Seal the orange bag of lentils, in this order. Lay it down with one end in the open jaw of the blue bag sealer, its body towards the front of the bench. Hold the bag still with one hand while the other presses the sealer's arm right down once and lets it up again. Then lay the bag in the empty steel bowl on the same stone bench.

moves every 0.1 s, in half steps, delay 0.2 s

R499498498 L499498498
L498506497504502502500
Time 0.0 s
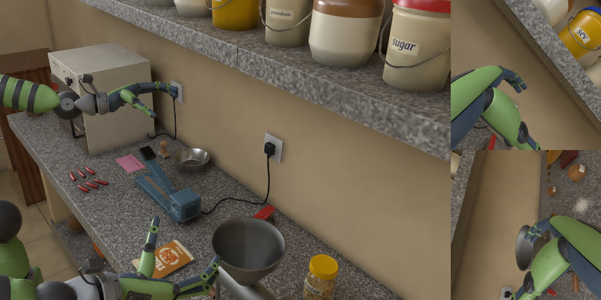C530 R488635392542492591584541465118t515472641i523610644m506610644e369585311 L463613503595510472471509405118t515527641i523390644m506390644e312593474

L498516494511508501500
L497532490520514502500
L497546487528520506500
L499556483533522507500
L498560481536524507500
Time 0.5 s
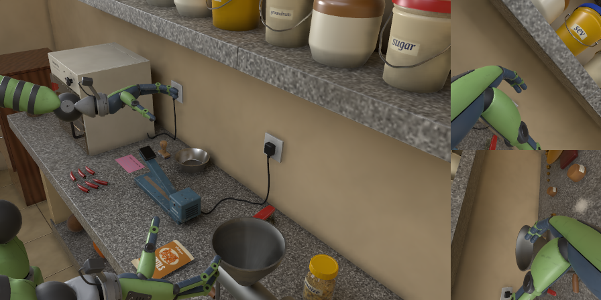C530 R488635392542492591584541465118t515472641i523610644m506610644e369585311 L463617502594513468466515407118t515527641i523390644m506390644e311596480

L499562480536526507500
L498562478537526509500
L498562478537526509500
L498560478537526509500
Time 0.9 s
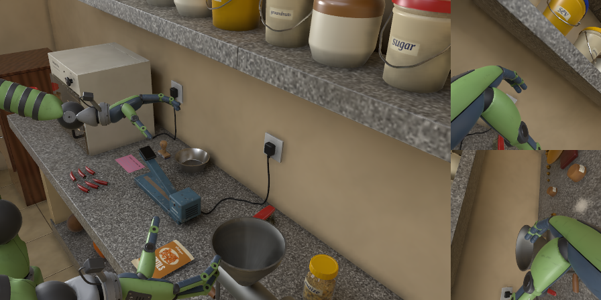C530 R488635392542492591584541465118t515472641i523610644m506610644e369585311 L462628498587525459452532418118t515527641i523390644m506390644e310602493

L498562478536526507500
L501560479536526507500
L500560477539524507500
L500560477539524507500
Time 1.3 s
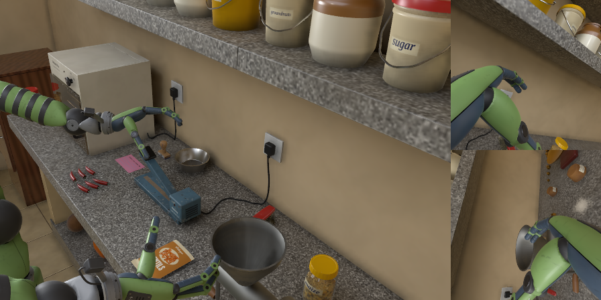C530 R488635392542492591584541465118t515472641i523610644m506610644e369585311 L462640494579539453439546436118t515527641i523390644m506390644e311609504

L499560476537526509500
L499560476537526509500
L500560477537526509500
L500560477537524509500
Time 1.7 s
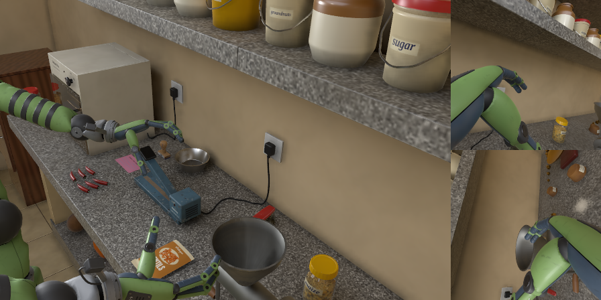C530 R488635392542492591584541465118t515472641i523610644m506610644e369585311 L462651490570553452428555457118t515527641i523390644m506390644e313616515

L499560476536526507500
L500560474536526507500
L499560473537526509500
L500560474537524509500e534566559
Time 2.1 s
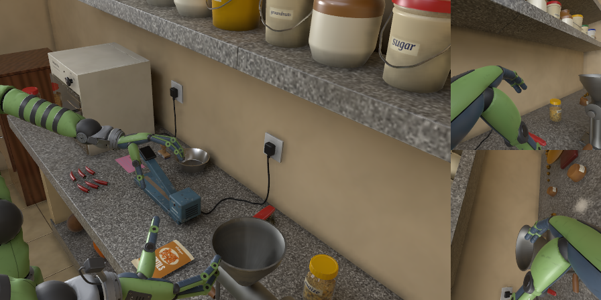C530 R488635392542492591584541465118t515472641i523610644m506610644e369585311 L461663487560567456421559481118t515527641i523390644m506390644e317626525

L499560473537526509500e538568557
L500560474537526509500e542566553
L500558474539526507500e546552542
L501556476539526507500
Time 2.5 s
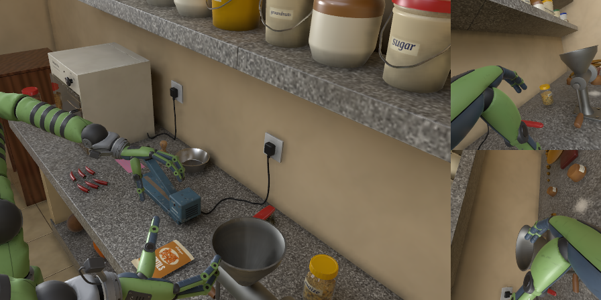C530 R488635392542492591584541465118t515472641i523610644m506610644e369585311 L461674483550578464417556507118t515527641i523390644m506390644e323637535

L501556476538526506500
L500556477536524507500
L500556477537524509500
L501558476537524509500
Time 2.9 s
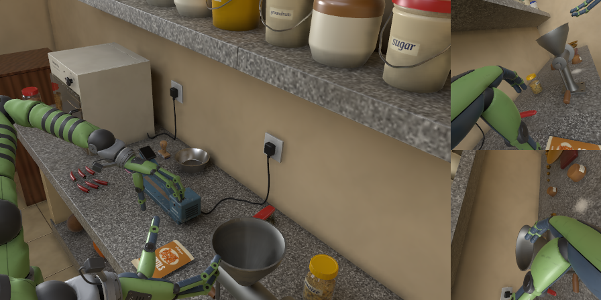C530 R488635392542492591584541465118t515472641i523610644m506610644e369585311 L461685480542587475418548531118t515527641i523390644m506390644e331642540

L503564478537526509500e562478504
L504570476537526509500e567472501
L504574479537526509500e570466495
L505574478538526506500e574456487
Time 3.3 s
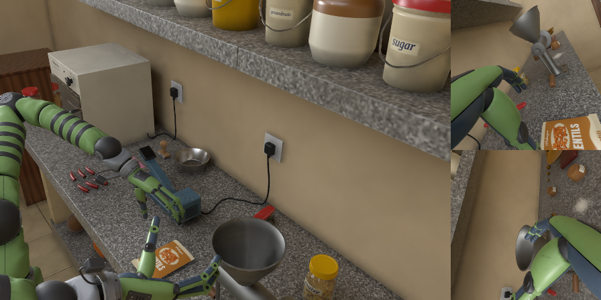C530 R488635392542492591584541465118t515472641i523610644m506610644e369585311 L461697477535593490422535553118t515527641i523390644m506390644e341638541

L505572481538524506500e578454482
L505570481536524507500
L506560485533522507500
L504546489525518506500
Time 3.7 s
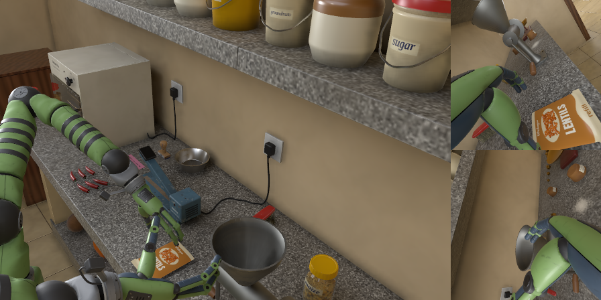C530 R488635392542492591584541465118t515472641i523610644m506610644e369585311 L462710475530595506431517570118t515527641i523390644m506390644e355631539

L502528493518512504500
hold
hold
hold
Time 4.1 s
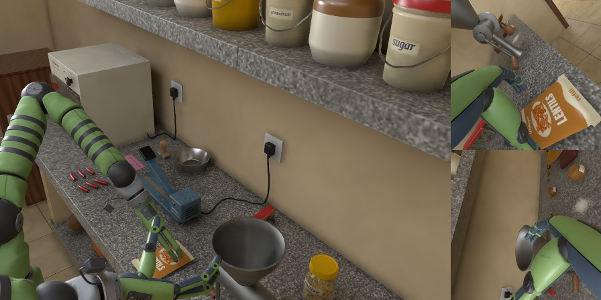C530 R488636392542493591584541465118t515472641i523610644m506610644e369585311 L463718474528594517438504578118t515527641i523390644m506390644e363628537

hold
L499498498
L500502500
L507520505
L512536508500502500500
L513542507
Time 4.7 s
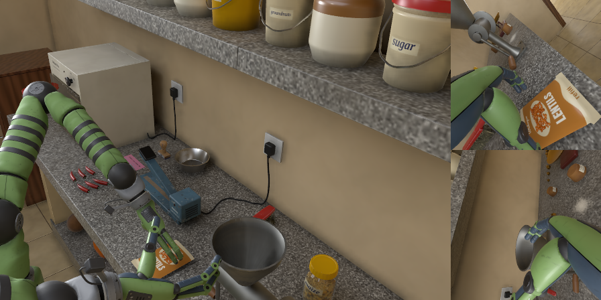C530 R488635392542492591584541465118t515472641i523610644m506610644e369585311 L463719474528594518438504578118t515527641i523390644m506390644e364629537

L508538504
L503532500
R496498498 L499526498
L499516498
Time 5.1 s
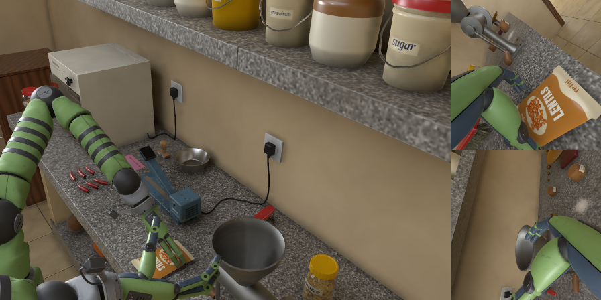C530 R488636392542493591584541465118t515472641i523610644m506610644e369585311 L466726475528594518439503579118t515527641i523390644m506390644e368634540

hold
hold
hold
hold
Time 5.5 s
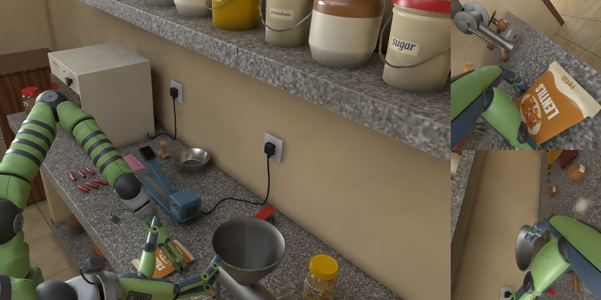C530 R488636392542492591584541465118t515472641i523610644m506610644e369585311 L466729475528594518439504579118t515527641i523390644m506390644e369637541

hold
L496496498
hold
L494496499
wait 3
L499500498
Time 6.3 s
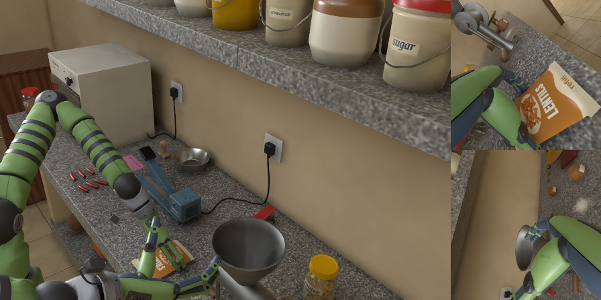C530 R488636392542492591584541465118t515472641i523610644m506610644e369585311 L465728475528594518439504579118t515527641i523390644m506390644e368637541

L499502498
hold
hold
hold
L498496497
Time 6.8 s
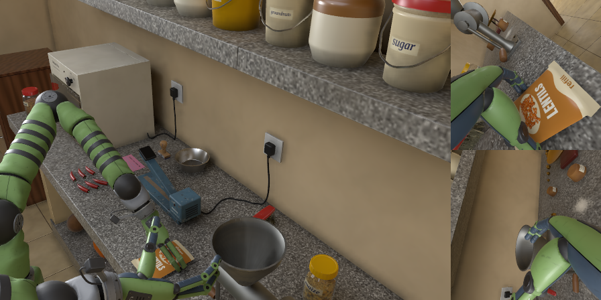C530 R488636392542492591584541465118t515472641i523610644m506610644e369585311 L466729475528594518439504579118t515527641i523390644m506390644e369637541

L498492497t500498501i500503500m500503500
Lt500493502i500508500m500508500
L497494500t500489502i500512500m500512500
Lt500490502i500512500m500512500
Lt500492502i500512500m500512500
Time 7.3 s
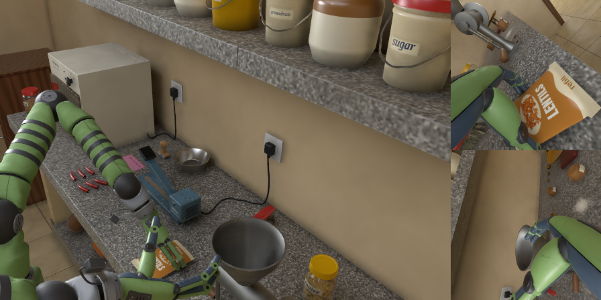C530 R488636392542492591584541465118t515472641i523610644m506610644e369585311 L466728475528594518439504579107t515520643i523398644m506398644e368636541

Lt500490500i500512500m500512500
Li500512500m500512500
Li500512500m500512500
Lt500495498i500505500m500505500
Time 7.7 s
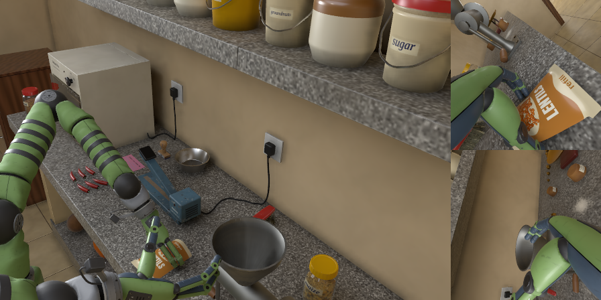C530 R488636392542492591584541465118t515472641i523610644m506610644e369585311 L466728475528594518439504579082t515511646i523414644m506414644e368636541

Lt500491500i500504500m500504500
Lt500491501
Lt501500500i500501500m500501500
Lt500495501i500506499m500504499
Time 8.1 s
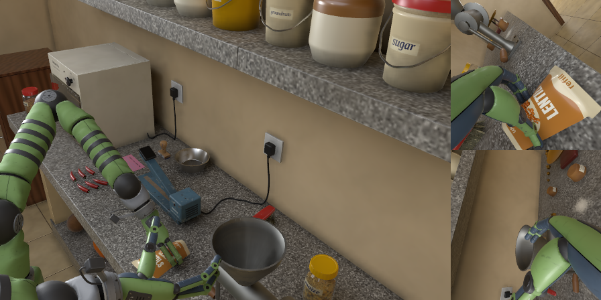C530 R488636392542492591584541465118t515472641i523610644m506610644e369585311 L466728475528594518439503579067t515503644i523421644m506421644e368636541

Lt500490503i499510499m500506499
Lt500486503i499511498m500507499
Lt501486503i499508499m500506500
Lt501488501i500506499m500505499
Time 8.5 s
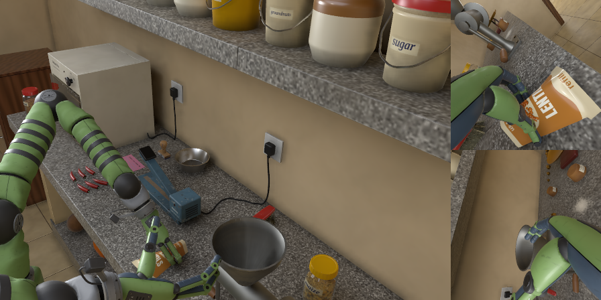C530 R488635392542492591584541465118t515472641i523610644m506610644e369585311 L465728475528594518439503579053t514496646i522431643m506427643e368636541

Lt501489501i500506499m500505499
Lt501489501i500506500m500506500
Lt501490501i500506500m500506500
Lt502490501i500506500m500506500
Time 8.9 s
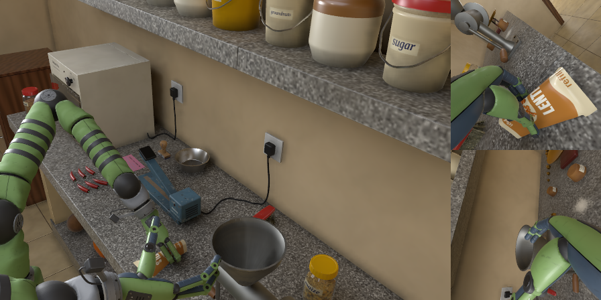C530 R488636392542492591584541465118t515472641i523610644m506610644e369585311 L465728475528594518439503579035t514486647i522439642m506434642e368636540

Lt502490500i500506499m500506499
Lt502490500i500505499m500505500
Lt501490500i500505499m500505500
Lt501490500i500506499m500506500
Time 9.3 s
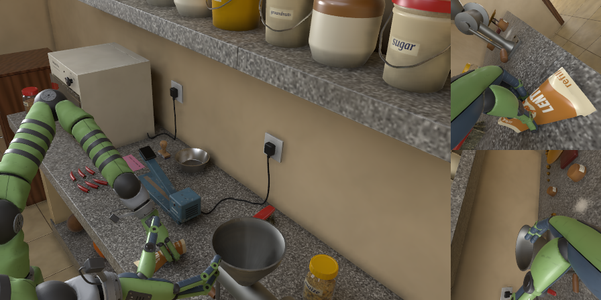C530 R488636392542492591584541465118t515472641i523610644m506610644e369585311 L465728475528594518439503579020t515478647i522445641m506441642e368636541

Lt501490500i499507499m500506500
Lt501490500i499507499m500505500
Lt502489500i499508499m500505499
Lt502489500i499508498m500505499
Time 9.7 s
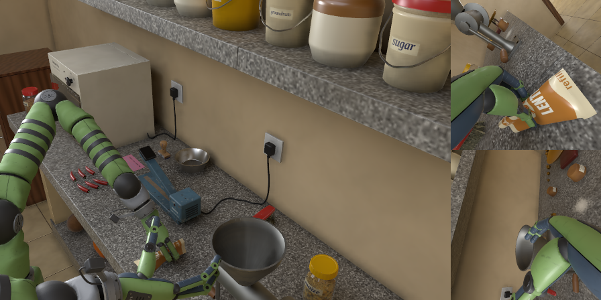C530 R488635392542492591584541465118t515472641i523610644m506610644e369585311 L466728475528594518439503579013t513475647i522448642m506446643e368636541

L497492500t502488500m500506499
L497476500i499508497m500506498
L495460504t502487500
L492446506t502488499i499507498m500505498
L489444509i499507498
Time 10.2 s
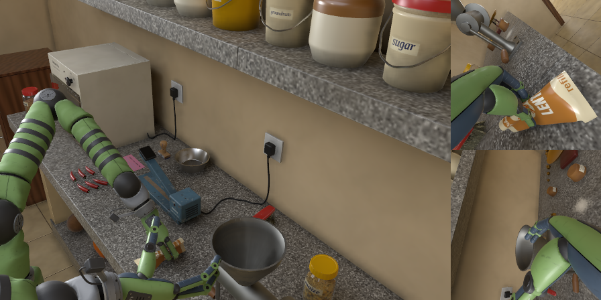C530 R488636392542492591584541465118t515472641i523610644m506610644e369585311 L465726475528594518439503579007t514472647i522451642m506450643e367632539

L487448510t502489499i499508497m499505498
L489464509t502487499i498509497m499506498
L494480505
Lt502489500
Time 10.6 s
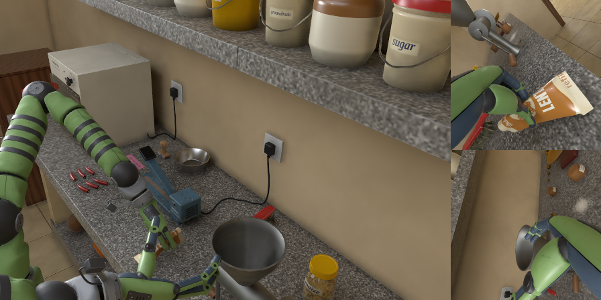C530 R488635392542492591584541465118t515472641i523610644m506610644e369585311 L464717477528594518439504579006t514472646i523451643m506451643e361627536

Lt502491500i499508497m500506498
Lt502493500i499507498m500505499
Lt502493500i499506498
Lt501494500
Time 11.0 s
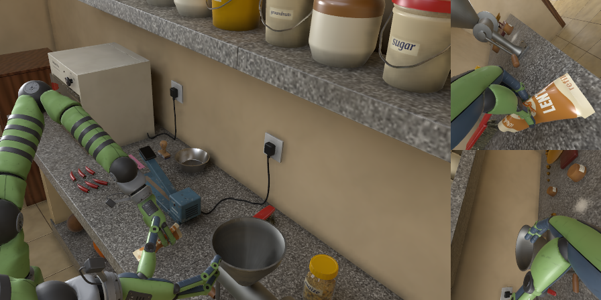C530 R488636392542492591584541465118t515472641i523610644m506610644e369585311 L464716478528594518439504579005t514472646i523452644m506452644e360627536

Lt501496500i499504498
Lt501497500i499504499m500503499
Lt501498500i499503499
hold
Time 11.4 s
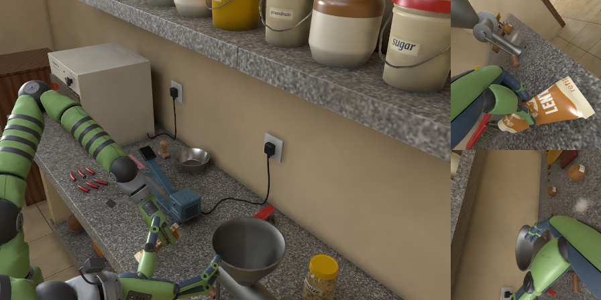C530 R488636392542492591584541465118t515472641i523610644m506610644e369585311 L464716478528594518439504579005t514472646i524453644m506452644e360627536

Lt501498500
hold
Lt501499500
Li500502499m500502499
hold
hold
hold
hold
hold
hold
hold
hold
hold
hold
Lt500499500
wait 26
R497498500t500501500 L496496501
R491500507498498494500t500504502i500495500m500495500 L485496517
R485504517493494488500t500505502 L473494534
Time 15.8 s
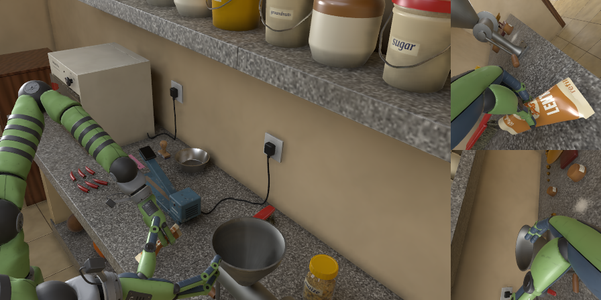C530 R488636392542492591584541465118t515473641i523610644m506610644e369585311 L464716478528594518439504579005t515473646i524453644m506453645e360627536

R476508531485490478500i500496500m500495500 L458494554
R471508544482486471500t500506502i500500501m500501500 L450492565
R467510552480484468500t500501500i500499500m500499500 L448494572
R465512553480482465500t500501500i500497500 L446494574
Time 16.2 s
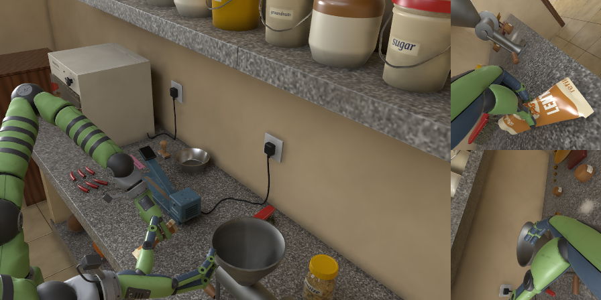C530 R484637397536495593589530467112t515479643i523606644m506605644e371585313 L458715485528594518439504579005t515473646i524453644m506453645e349633539

R464512551478482466500t500503501i500495500m500496500 L446496574
R464512551478482466500t500498500i500501500m500499500 L444496575
R463510553478482466500i500502500 L446498576e410568500
R464510554480482465500m500501500 L447498575e418568496
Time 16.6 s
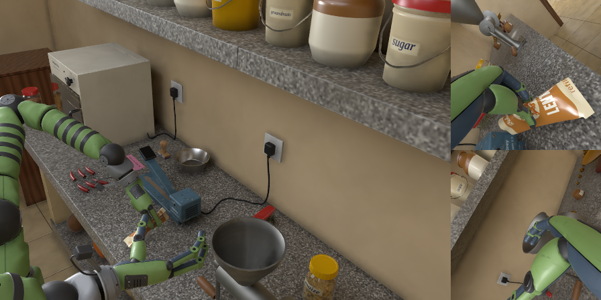C530 R478639406526501597596507474107t515480644i523602644m506603644e375586316 L449715498529594517439504579005t515473646i524453644m506453644e332645541

R465510553480482465500 L450500573
R465510553480482465500 L451502570
R465510553478482466500 L454502567
R464508554478482466500 L455504566
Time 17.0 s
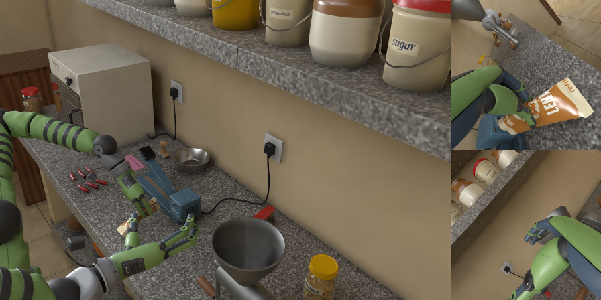C530 R472642416517509598598484485112t515478643i523604644m506604644e379586320 L440715511529594517439504579005t515473646i524453644m506453644e318656540

R464510554478482466500 L457504568
R464510554480482465500 L457506565
R464510554480482465500 L457506565
R464510554480482465500 L460508565e464520483
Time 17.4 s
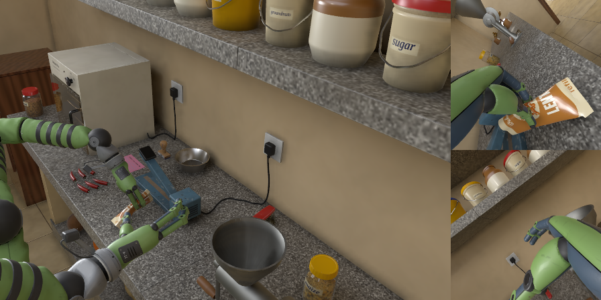C530 R465644426509519598593463499112t515477643i523604644m506604644e382587324 L433716523529594517439504579005t515473646i524453644m506453644e309663537

R464508554480484468500 L460508565e469500481
R465508553481484469500 L460510565
R471506544483486472500e504500528 L465510559
R479504532488488479500 L470508549e484502490
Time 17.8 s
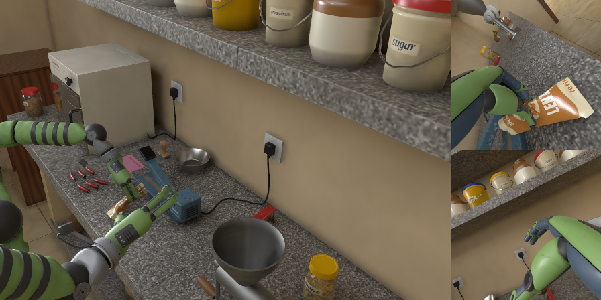C530 R459647435504530595583446513112t515477643i523604644m506604644e383587329 L426718535528594517439504579005t515473646i524453644m506453644e303665534

R488502517493494488500 L481504531e492494493
Le496490495
hold
L499498498
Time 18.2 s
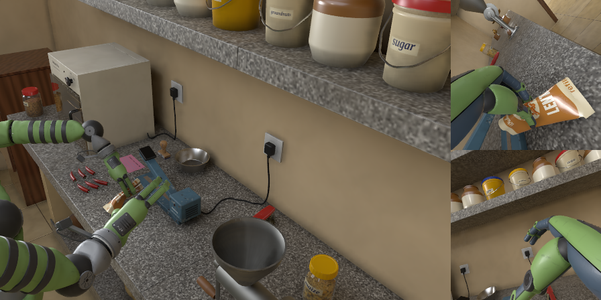C530 R456648440503535594577439520112t515477643i523604644m506604644e384587331 L422719541528594517439504579005t515473646i524453644m506453644e301665532

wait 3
R498498497 L500498497
R496498495
hold
L500498497
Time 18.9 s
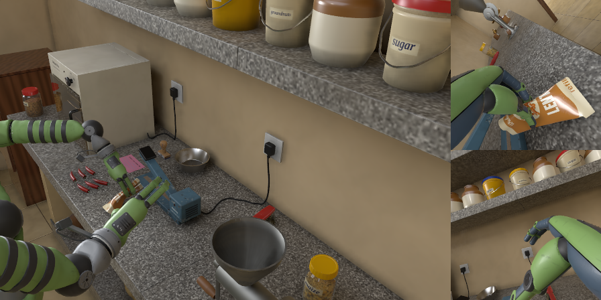C530 R456648440503535594577439520112t515477643i523604644m506604644e384587331 L422719541528594518439504579005t515473646i524453644m506453644e301665532

hold
hold
L499498498
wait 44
R495506509495496494500 L512502508
R490516523492494486500 L525508521
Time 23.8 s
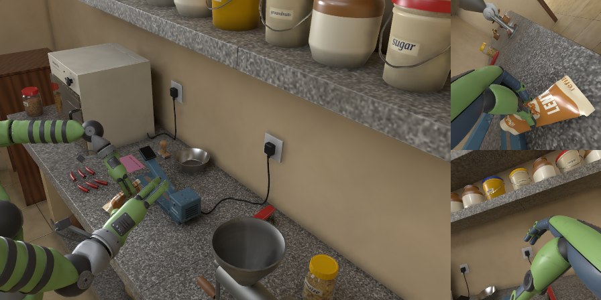C530 R456648440503535594577439520112t515477643i523604644m506604644e383587331 L422719541528594518439504579006t515474646i524453644m506453644e301665533

R484528541485488478500 L536512533
R480538552482486471500 L540512535
R476542560480482468500 L538508531
R473546562480482465500 L536504530
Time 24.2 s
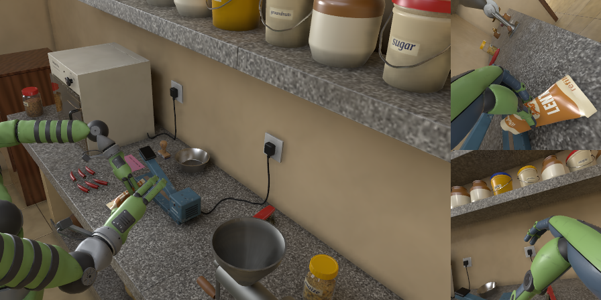C530 R454652445502541591569433529112t515477643i523604644m506604644e386588335 L427721546528594517439504579006t515474646i524453644m506453644e307666536

R471546564480482465500 L535502528
R471546564479482463500e516512562 L534500527
R473546565477482465500 L531500524503500498500
R473546565477482465500 L530500522505500493500
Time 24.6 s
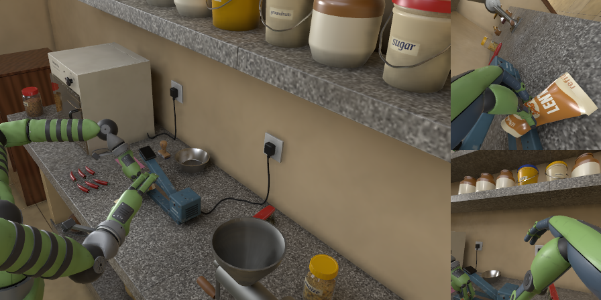C530 R449661456502552585550425544112t515477643i523604644m506604644e390591344 L433722551528595517439504579006t516474646i524453644m506453644e313667540

R473548565477482465500 L529504523507500492500t498494500i499503499m500502499
R474546564478482466500 L526506520507500492500t498491500i498505498m500503499
R474546564478484466500 L521506517t497488500i498506498
R474546561480484468500 Lm500503498
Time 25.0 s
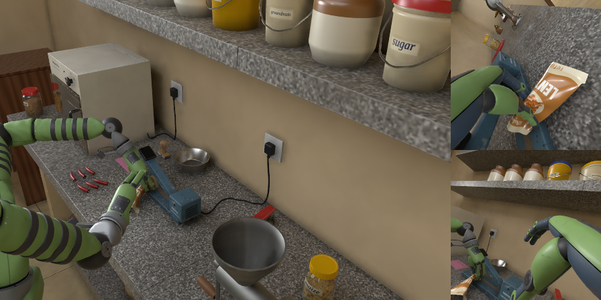C530 R444670467505562578528424559112t515477643i523604644m506604644e392593355 L437721555531593520439503579008t517475647i524452644m506453644e316668542

R477538551482486471500
R481526538487488477500 L499506498t500490500
R491514520
Lt501491500
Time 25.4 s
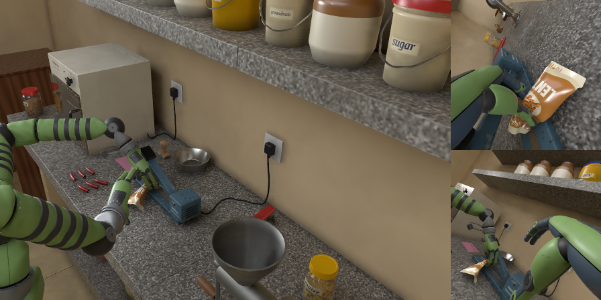C530 R441677477511569571509428569112t515478643i523604644m506604644e392596363 L439722556532592521439503579007t515475646i523453644m506453644e317668542

Li499505498
R499498498
hold
hold
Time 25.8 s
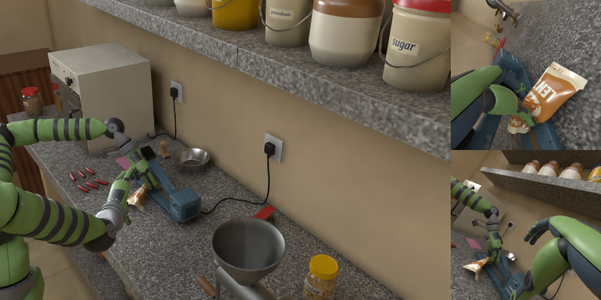C530 R440678478511570571507428570112t515477643i523604644m506604644e392596364 L439722556532592521439503579007t514475646i524453644m506452644e317668542

Lt501492500
hold
hold
hold
hold
hold
hold
hold
hold
hold
hold
hold
hold
Li499504498
Lm500503499
hold
hold
Lt501493500
hold
hold
hold
hold
hold
hold
Li499504499
hold
hold
Lt501494500
hold
hold
hold
hold
hold
Li499503498
hold
Li499503499
Li499504499
Lt501493500
hold
hold
hold
Lt501494500
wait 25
R498504507495498494500 L500504500502500496500
R496508514492494486500 L502502499507500492500
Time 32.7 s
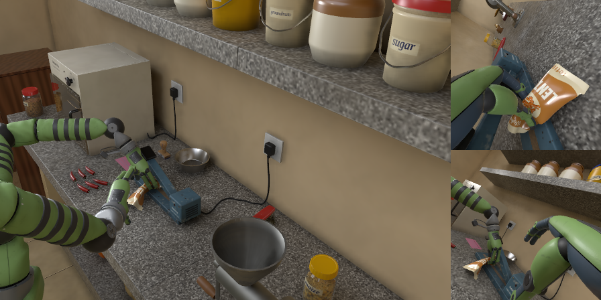C530 R440678478511570571507428570112t515477643i523604644m506604644e392596364 L439722556532592521439503579007t514475646i523453644m507452645e317668542

R494516525486490476500e489506532 L503500500508500488500
R491522530482486468500e485508540 L501500502508500488500t501495500i500502499m499503498
R490524536479484463500 Lt501506503i501490502m500491501
R489526537479482463500 L499500498t501519503i502470502m500468501
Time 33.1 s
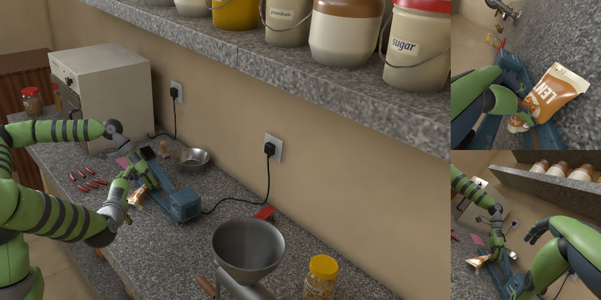C530 R440681481516573567495433574112t515477643i523604644m506604644e390597368 L440721556537590525439503579007t514475646i523453644m506452645e315670541

R490524539479482463500 Lt501535498i501457501m500455500
R489528537477482462500 Lt501531495i499465499
R489528537477484462500 Li498472496m499480497
R489526537477484462500 Lt500506498i499489498m499487497
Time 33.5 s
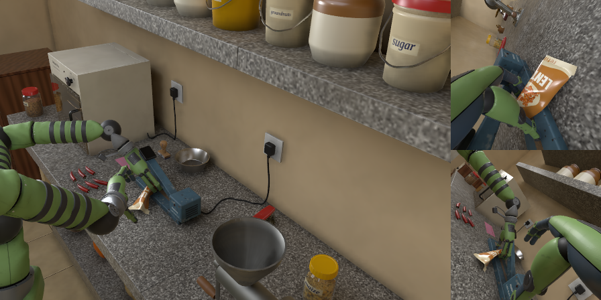C530 R439686488526577559473447581112t515477643i523604644m506604644e388599375 L440722557538589525439504579079t515505646i524413645m507411645e314671541

R489528537479484463500 Lt500504499i500497500m498490498
R489526537479484463500 Lt500502500m498493499
R489528537479484463500e473520552
R491528537477484462500 Lt500501500m498498500
